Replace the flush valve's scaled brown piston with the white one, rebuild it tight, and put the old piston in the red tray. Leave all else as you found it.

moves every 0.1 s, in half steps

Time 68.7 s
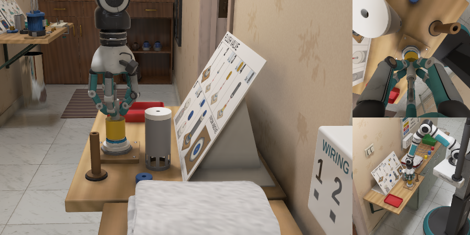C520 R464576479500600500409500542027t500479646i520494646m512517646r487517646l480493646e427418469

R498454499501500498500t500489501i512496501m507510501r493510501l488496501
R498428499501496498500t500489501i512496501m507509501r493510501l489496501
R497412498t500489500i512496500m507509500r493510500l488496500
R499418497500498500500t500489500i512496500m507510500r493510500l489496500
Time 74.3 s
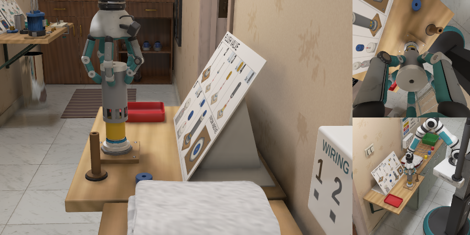C520 R464558480500600500406500535052t500467646i532490646m520528646r480528646l468490646e417406467

R498532499t500516493i478505490m487481490
R498524499
R498526499
R497530498
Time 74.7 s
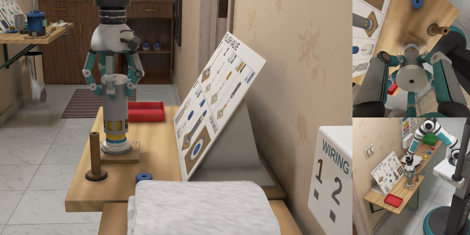C520 R464566480500600500406500535052t500467646i532490646m520528646r480528646l468490646e422411468

R497528498
R498524499
R499518497
R497514498
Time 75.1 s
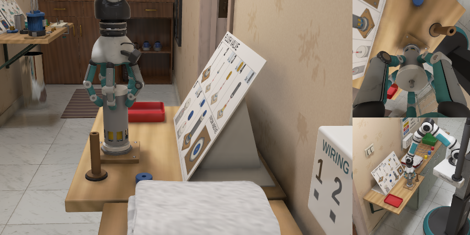C520 R464571480500600500406500535052t500467646i532490646m520528646r480528646l468490646e425415469

R497508498
hold
hold
R498502499500502500500t500508497i488503496m493490496r507490496l512504496
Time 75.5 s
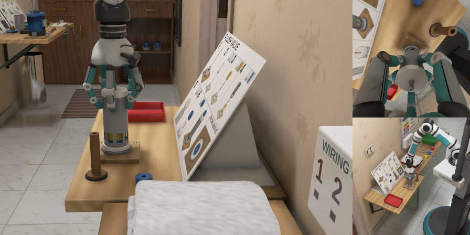C520 R464572480500600500406500535052t500467646i532490646m520528646r480528646l468490646e425416469

R498502499500504500500t500501500i499500500m500500501r500499500l501500500
R498502499500504500500t500499500i501500500m500501500r499500500l499500500
R497502498500506500500r499500500
R497500498500506500500t500499500m500500499r499500500l500499500
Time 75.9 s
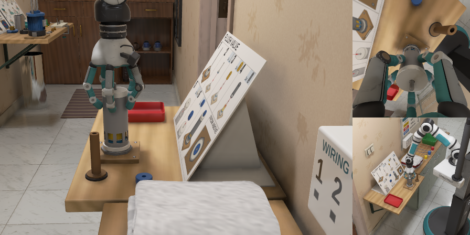C520 R464572480500600500408500538056t500465647i534489646m522529647r479529646l467490647e425416469

R497500498500506500500i501500500m500501500r499500500l499499500
Rt500495500i504499500m503504500r497504500l495498500
R498494499500504500500t500493500i506498500m503505500r496505500l493497500
R498478499m502503500r497504500l495498500
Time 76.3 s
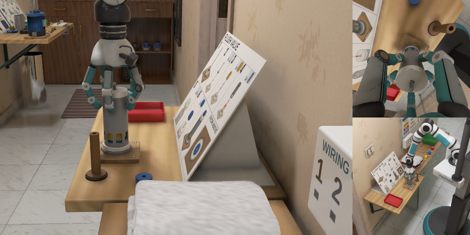C520 R464572480500600500409500541063t500460647i537488646m524532646r477532647l463488647e425416469

R497460498t500498500i502499500r499501500
R497438498
R498424499502498501500
R499430497
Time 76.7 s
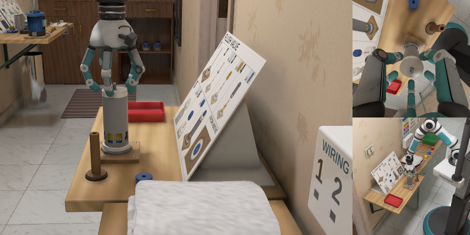C520 R464562480500600500409500542067t500458647i540487646m524533646r476534647l460487647e418407467

R503448490500498500500
R515468467500496500500
R525484443
R535502423500498500500
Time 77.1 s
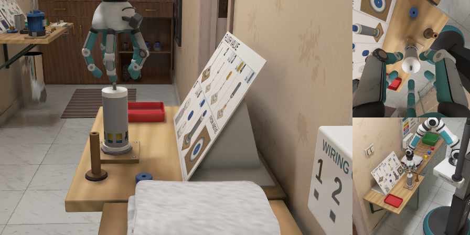C520 R467553473500600500408500539067t500458647i540487646m524533646r476533647l460487647e415403462

R540518414
R539536416500498500500
R537548422
R532560431498498499500
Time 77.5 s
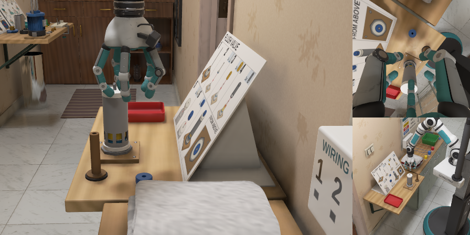C520 R476560455499600501408499538067t500458647i540487646m524533646r476533647l460487647e423410453

R527572439
R520582451498498499500
R515588463498496499500
R510588476
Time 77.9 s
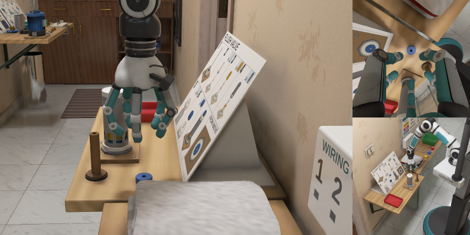C520 R481575445499600500407499537067t500458647i540487646m524533646r476533647l460487647e434425447

R505580484
R500560493501498498500
R498538496
R498518499
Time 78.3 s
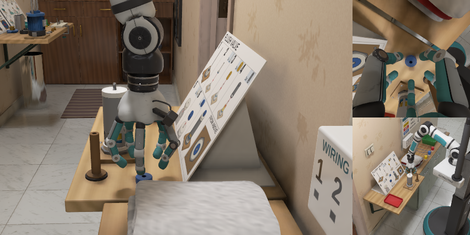C520 R482592442499600500406499535067t500458647i540487646m524533646r476533647l460487647e439437445

R498504499
hold
hold
R498516499t500504500i497501500m498498500r502497500l504501500
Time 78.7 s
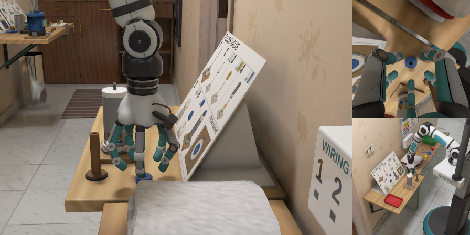C520 R483593442500600500406500535067t500458647i540487646m524533646r476533647l460487647e439437445

R498534499t500507500i494502500m496495500r504494500l507502500
R498538499t500510500i491503500m494492500r506492500l510503500
R498532499t500511500i489503500m493491500r506491500l511504500
R498516499499498497500t500511500i489503500m493490500r507491500l511504500
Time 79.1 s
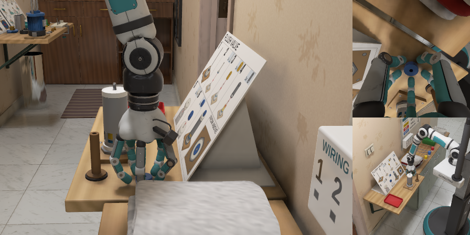C520 R482601442499600500406499535045t500470647i530490647m518525647r482525647l471490647e442444445

R498504499498496499500t500511500i489504500m493490500r507491500l511504500
R498496499500496500500t500505500i495502500m497496500r503496500l506502500
R498498499500494500500t500504500i495502500m497496500r503496500l505502500
R499498497500494500500t500504498i496501498m497495497r503496497l506502497
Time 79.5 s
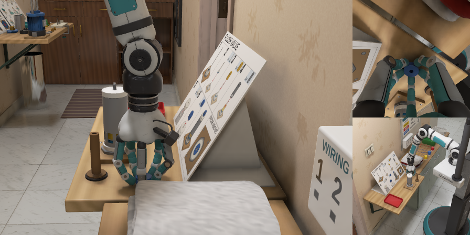C520 R483601442500600500405500531031t500477647i522493647m514519647r486519647l478493648e442445445

R498494499500494500500t500509495i488504494m492489493r508489493l513504493
R498478499501494498500t500513493i484505491m489484490r511485490l518506490
R497458501501494498500t500512494i486505492m490487491r509487492l516505491
R495434504500492500500t500513493i484505491m489485490r510486491l517505490
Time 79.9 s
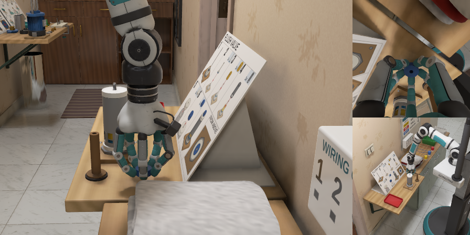C520 R482595443500600500404500526028t500478646i521493646m513518646r487518646l479494646e441441445

R492414509500488500500i484506491m488485490r510485491l518505490
R490402517500490500500m488484490r511485490l519505489
R486402524501492503500t500514493i483506490m488484489r511484490
R480406533501492503500m488483489l520505489
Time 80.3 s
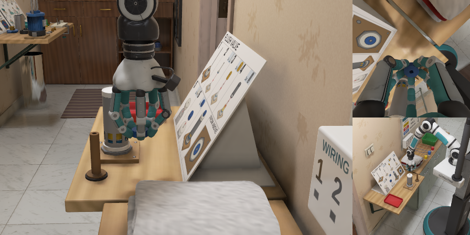C520 R480574447500600500402500519028t500479646i521493646m513518646r487518646l479494646e433424448

R474410543500490500500
R470418554500486500500i483507490
R466428564502484501500
R461442572502482501500
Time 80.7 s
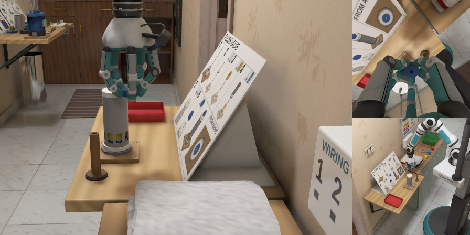C520 R475559458501600500401501510028t500479646i521493645m513518646r487518646l479494646e422409454

R458456578499480502500
R457474579499480502500
R460488574502482501500
R471502553502488501500
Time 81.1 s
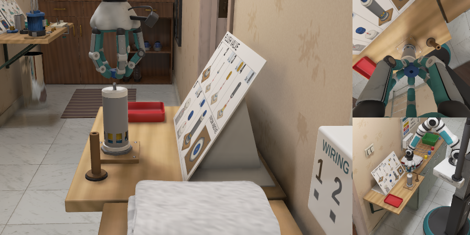C520 R466553475500600499400500496028t500479646i521493645m513518646r487518646l479494646e415402464

R483510529502492501500
R490508513
hold
hold
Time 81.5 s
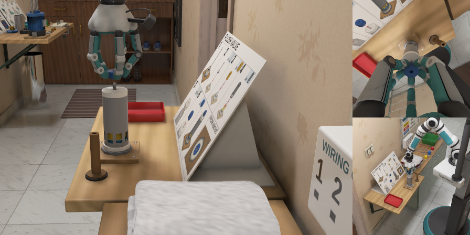C520 R464554480500600500400500492028t500479646i521493645m513518646r487518646l479494646e415403466

hold
R497504498
R497510498
R498512496
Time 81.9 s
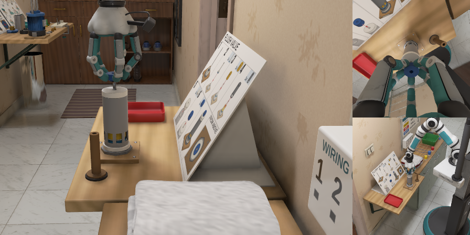C520 R463556479499600500400499492028t500479646i521493645m513518646r487518646l479494646e416404466

R499510497
R498510499
R498510499
Ri484506491l520504489
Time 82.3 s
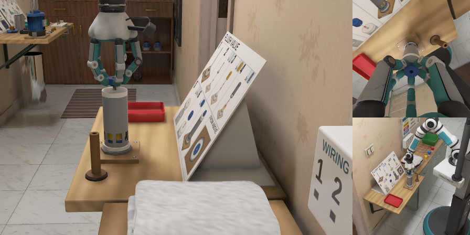C520 R464559479499600500400499492028t500479646i521493645m513518646r487518646l479494646e417406467

hold
R497498498
hold
hold
R498504499500508500500
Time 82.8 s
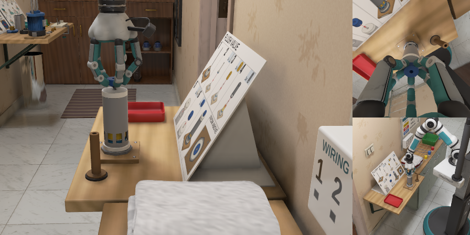C520 R464559479500600500400500493028t500478646i521493646m513518646r487517646l479493646e417406467

R498508499500522500500
R498506499500554500500
R497500498500584500500
R497500498500600500500
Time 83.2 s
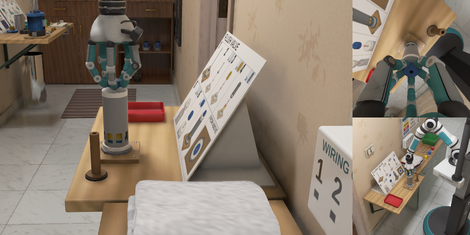C520 R464560480500600500405500530028t500478646i521493646m513518646r487518646l479493646e418407467

R497500498500604500500
R497500498500604500500
R497500498500604500500
R497500498500604500500
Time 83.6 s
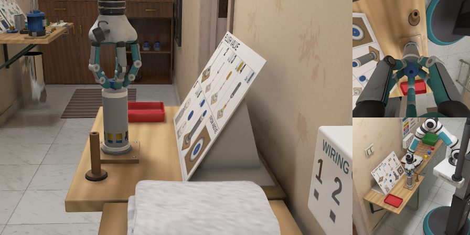C520 R464560480500600500454500589028t500479646i521493646m513518646r487518646l479493646e418407467

R497500498500602500500
R497500498500602500500
R498500499500604500500
R498500499500604500500
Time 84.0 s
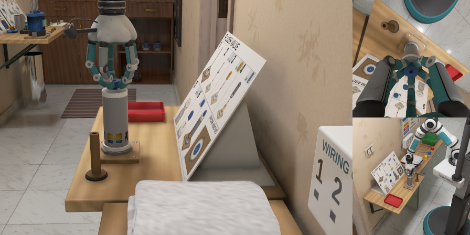C520 R464560480500600500529500596028t500478646i521493646m513518646r487518646l479493646e418407467

R497500498500604500500
R497500498500604500500
R498500499500602500500
R498500499500602500500
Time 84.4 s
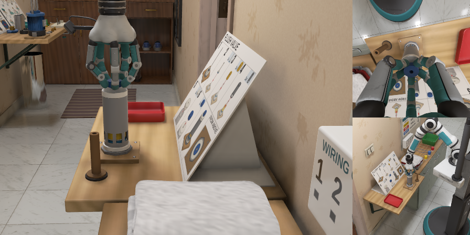C520 R464560480500600499592500539028t500478646i521493646m513518646r487518646l479493646e418407467

R498500499501604498500
R498500499501604498500i485507492m489483489r511485491l520504489
R498500499500604500500
R499500497500604500500
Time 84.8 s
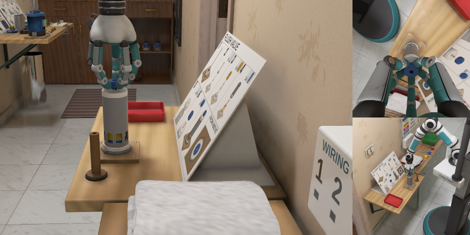C520 R464560480500600500596500472028t500479646i521493646m513518646r488518646l479493646e418407467

R498500499501604498500
R498500499501604498500
R499502497500602500500
R498502499500602500500
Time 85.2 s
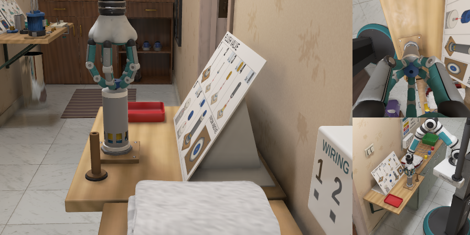C520 R464560480500600500540500409028t500478646i521493646m514518646r488518646l479493646e418407467

R498500499500604500500
R499500497500604500500
R499502497501604498500
R498500499501604498500
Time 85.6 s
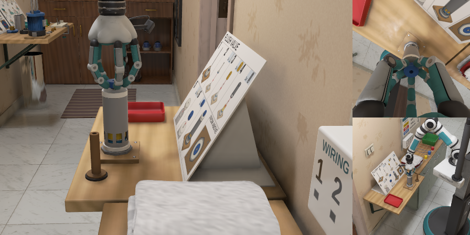C520 R464560480500600500464500407028t500478646i521493646m514518646r488518646l479493646e418407467

R498500499500604500500i486507492m489484490r510486491l519503490
R499502497500602500500
R498500496500594500500
R497500498500560500500
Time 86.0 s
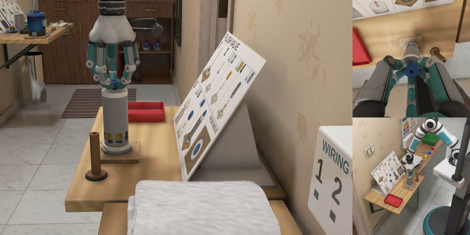C520 R464560480500600500412500453028t500478646i521493646m513518646r487518646l479493646e418407467

hold
hold
hold
Rt500507496i493504496m494492495r505492495l510502495
R498498496500494500500t500501500i499500500m500499500r500499500l501500500
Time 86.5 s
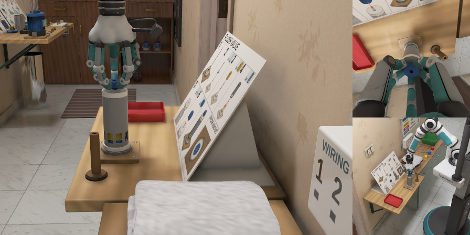C520 R464560480500600500410500456028t500478646i521493646m514518646r487518646l479493646e418407467

R498496496500488500500t500499500i501500500m500501500r500501500l499500500
R498496499500478500500m501500500r500501500
R498496499500446500500t500500499m501500499l500500499
R498496499500414500500t500499499i501500499m501500499r500501499l500500499
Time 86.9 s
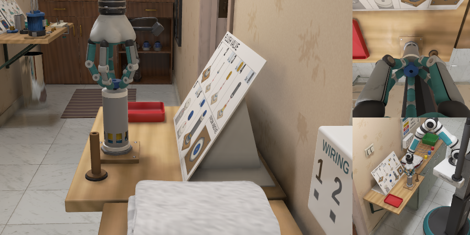C520 R464560479500600500427500431032t500476646i523493646m515519646r486519647l477492647e418406467

R498496499500398500500t500496500i505498500m503504500r498504500l496499500
R498498499500396500500t500495500i506498501r497505500l494499500
R498498499501396498500m502503501r498504500l495499500
R497498498501396498500i501499500r499502500l498499500
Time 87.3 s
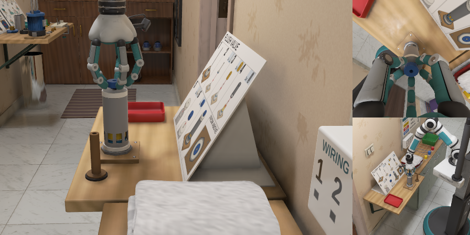C520 R464559480500600500488500401041t500471646i528491646m517523646r483523646l473491646e418406467

R498498496500396500500m500501500
R498498499500394500500
R498498499500394500500
R498498499500396500500
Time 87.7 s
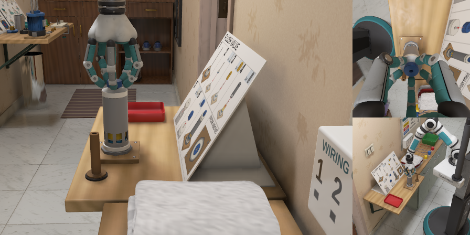C520 R464559480500600500562500422042t500471646i527491646m517523646r483524646l472491646e418406467

R498498499500396500500
R498498499500396500500
R497498498500396500500
R497498498500396500500
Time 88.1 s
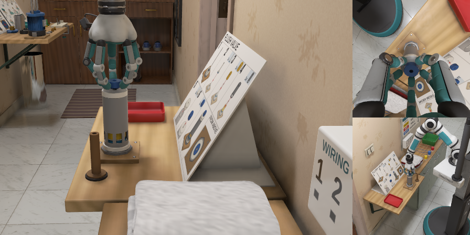C520 R464559480500600500599500489042t500471646i527491646m517523646r483524646l472491646e418406467

R498498499500396500500
R498498499500396500500
R498498499500394500500
R498498496500394500500
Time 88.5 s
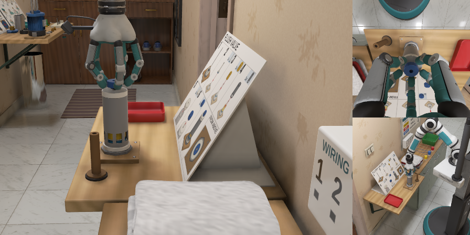C520 R464559480500600500570500571042t500471646i527491646m517523646r483524646l472491646e418406467

R499498497500396500500
R498498499500396500500
R497498501500396500500
R497498498500396500500
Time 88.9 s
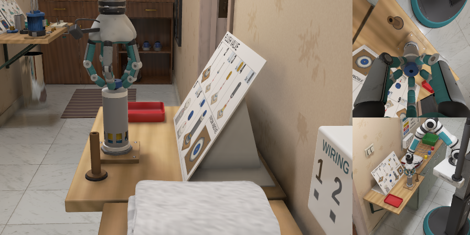C520 R464559480500600500509500600042t500471646i527491646m517523646r483524646l472491646e418406467

R497498498500396500500
R498498499500396500500
R498498499500394500500
R498498499500394500500
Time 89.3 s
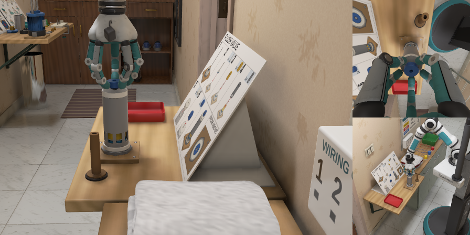C520 R464559480500600500428500569042t500471646i527491646m517523646r483524646l472491646e418406467

R497498498501396498500
R497498498501396498500
R499498497500396500500
R498498499500424500500
